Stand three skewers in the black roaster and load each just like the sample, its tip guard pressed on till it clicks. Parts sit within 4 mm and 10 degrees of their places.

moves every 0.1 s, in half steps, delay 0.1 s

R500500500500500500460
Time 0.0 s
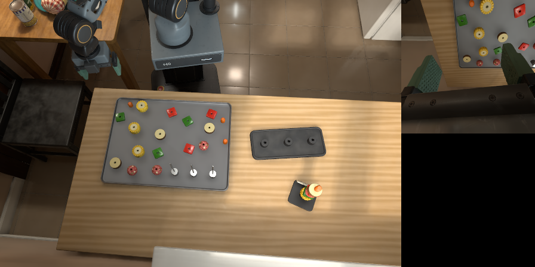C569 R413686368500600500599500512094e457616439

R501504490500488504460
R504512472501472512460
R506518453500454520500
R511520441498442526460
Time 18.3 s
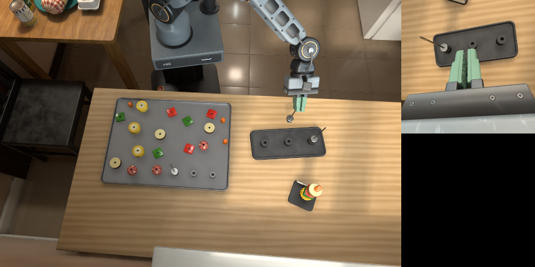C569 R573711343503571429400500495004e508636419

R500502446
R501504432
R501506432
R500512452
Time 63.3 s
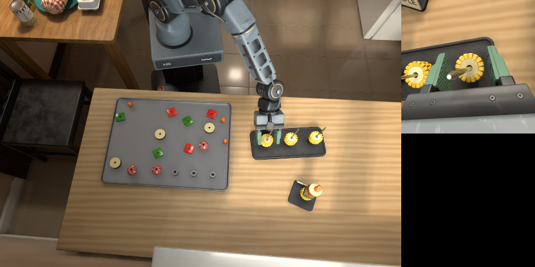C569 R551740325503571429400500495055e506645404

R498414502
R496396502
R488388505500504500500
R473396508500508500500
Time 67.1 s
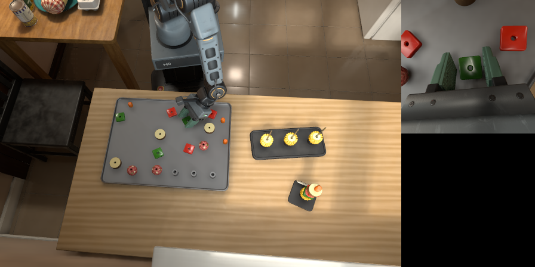C569 R474751352440571463448500585038e488637400

hold
hold
hold
R500500500500500500493
R500500500500500500504
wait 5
R500474500
R504448500500498500500
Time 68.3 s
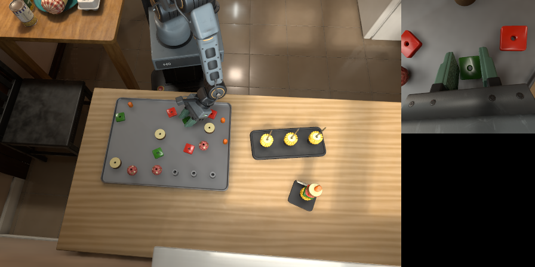C569 R474751352440571463448500585034e488637400

R522436496500492500500
R543436491500484500500
R575442482500474500500
R601448478500466500500
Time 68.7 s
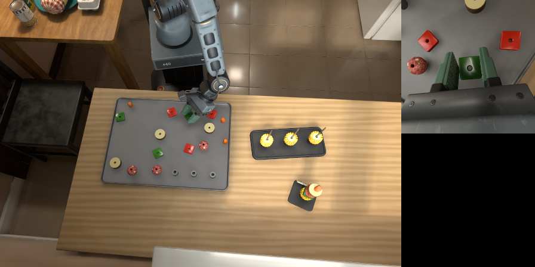C569 R479738351443571459442500581034e486630409

R612452475500464500500
R612452475500464500500
R612454475500464500500
R614454475500466500500
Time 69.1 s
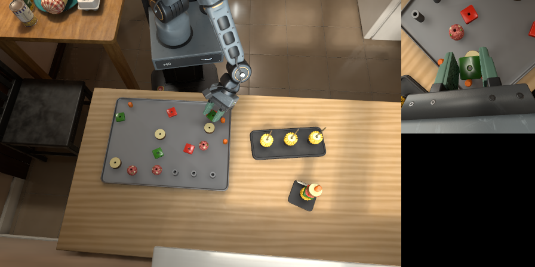C569 R503727345455571445423500563034e489627416

R614454475500468500500
R614456475500470498500
R617462477500470498500
R619464477500470500500
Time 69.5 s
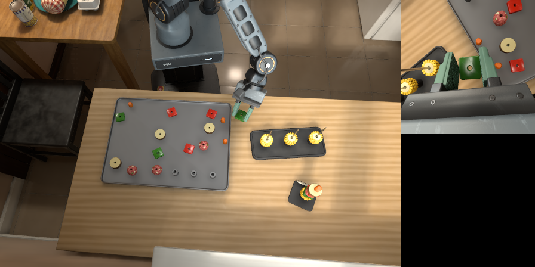C569 R528717340470571436410500543034e495629418

R618468475500472500500
R618474475500474498500
R620480475500474498500
R622484474500474500500
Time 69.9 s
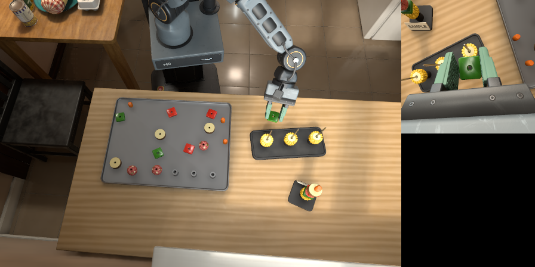C569 R554710335484571431403500523034e503635416

R622490474498476500500
R620498475498476498500
R609506478500478498500
R591512481500484498500
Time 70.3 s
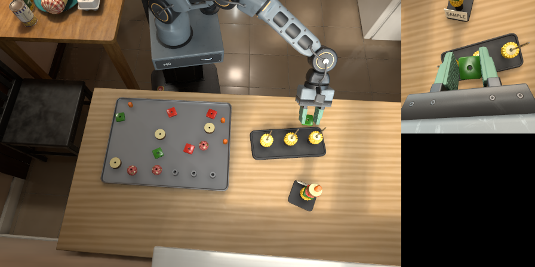C569 R582707330496571429400499504034e516649412

R559522485500490498500
R529530492498494498500
R510520495
R502508498
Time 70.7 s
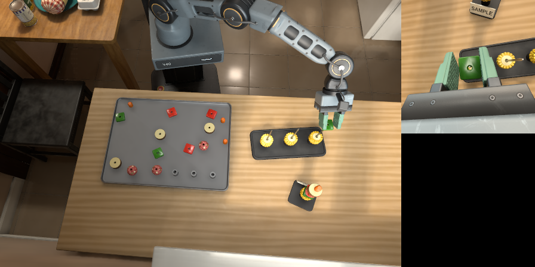C569 R596711327503571429400500496034e524664408

hold
hold
hold
hold
R500506500
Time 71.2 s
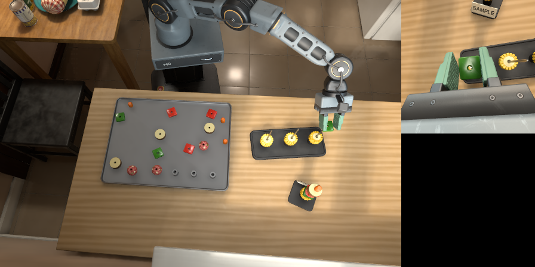C569 R596712327504570429400500495034e524664408

R500514500
R500524500
R500534500
R500552500
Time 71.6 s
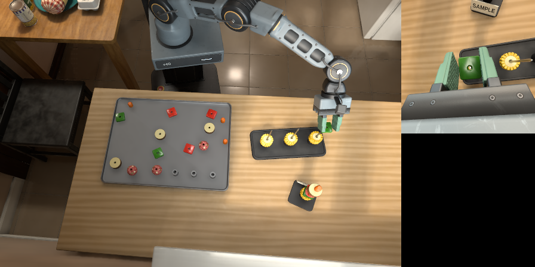C569 R596716327504570429400500495034e524665408

R500566500
R500568500
R500560500
R500544500
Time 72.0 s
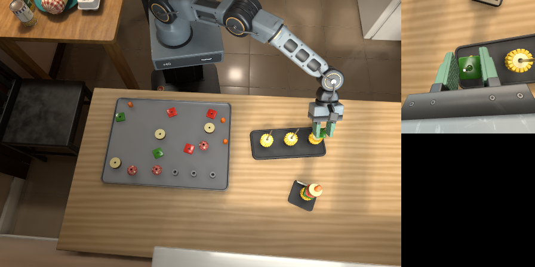C569 R596730327503570429400500495034e526670407

R500528500500500500513
R498514500
R500504500
hold
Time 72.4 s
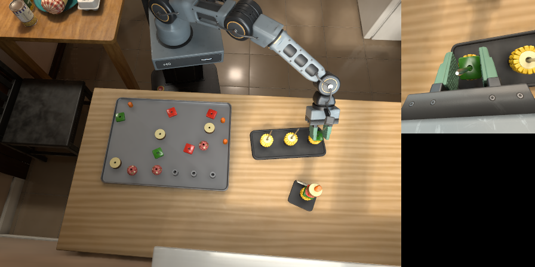C569 R596736327503570429400500495037e527674407

hold
hold
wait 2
R498472500
R498438500
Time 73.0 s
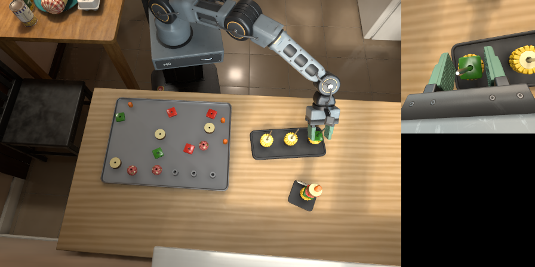C569 R596735327503571429400500495047e527674407

R500406500
R494392500
R466398499500504500500
R433418495500510500500
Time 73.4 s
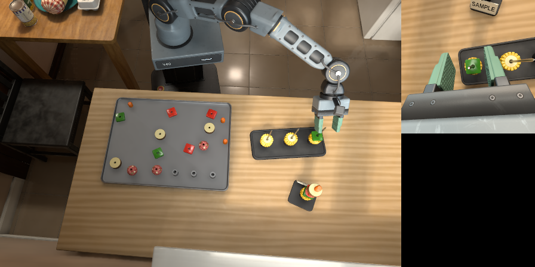C569 R595714327503570429400500496047e524665408

R403456493502516500500
R381490491502520502500
R373508492500522502500
R371514492500524500500
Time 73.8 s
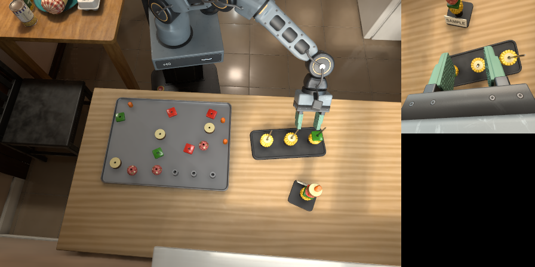C569 R572706325494571430400500508047e513646410

R371520492500524500500
R373524492500524500500
R373528492500526502500
R375532492500528502500
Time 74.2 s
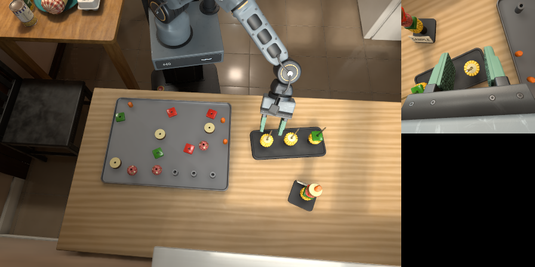C569 R544711324482571431403501525047e501636411

R375536492500528500500
R377538493500528500500
R377538493500528502500
R377538493500530502500
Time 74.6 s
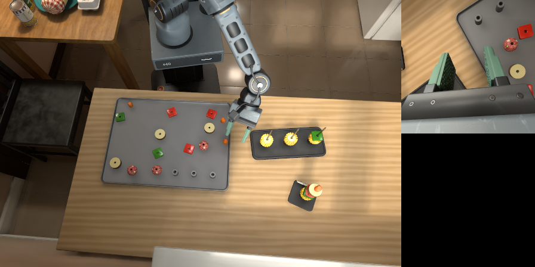C569 R517718322469571437411501545047e493632409

R377538493500530500500
R377538493500530500500
R379538495500532500500
R379538495500532502500
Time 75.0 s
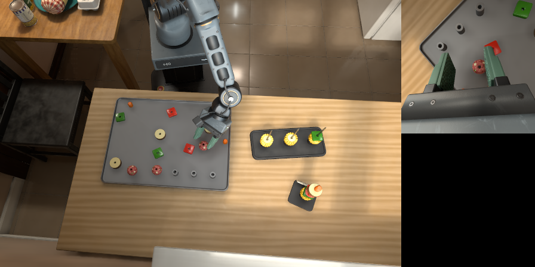C569 R489727321455571445423501564047e485632405

R379536493500532502500
R379536495500532500500
R383536495500530500500
R391534496500528500500
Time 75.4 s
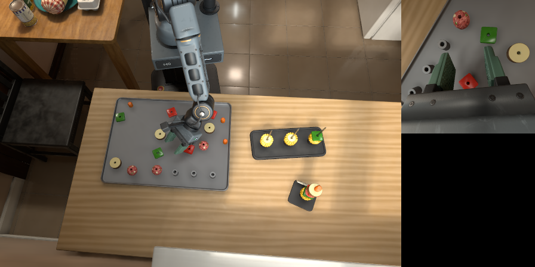C569 R462735320443571458441500581047e478636397

R413526497500522500500
R442518497500516500500
R472508498
R492502499500502502500
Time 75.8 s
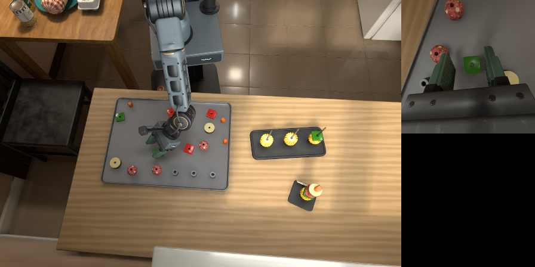C569 R445740319438571468454500589047e470640391

hold
hold
R500516498
R498532496
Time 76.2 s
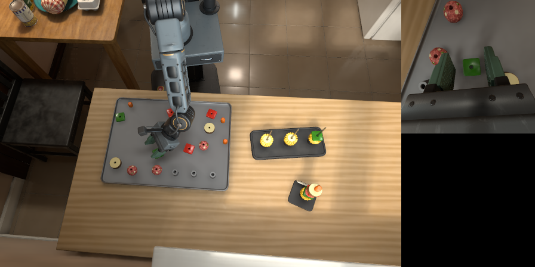C569 R445741319437571468454500589047e470640391

R498540496
R500538498
R502530500
R502522500
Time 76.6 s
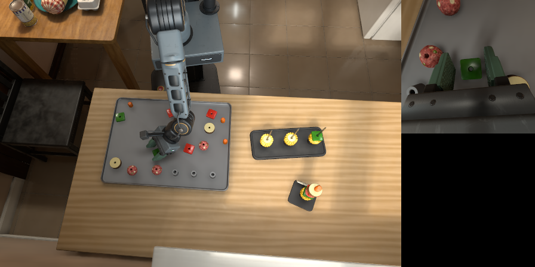C569 R445749319437571468454500589047e470645387

R500512500
hold
hold
R500500502500500500481
hold
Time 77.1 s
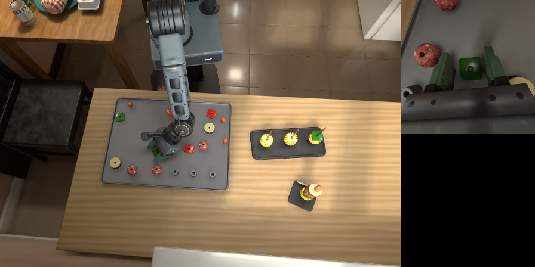C569 R445751319437571468454500589047e471647385

hold
hold
hold
hold
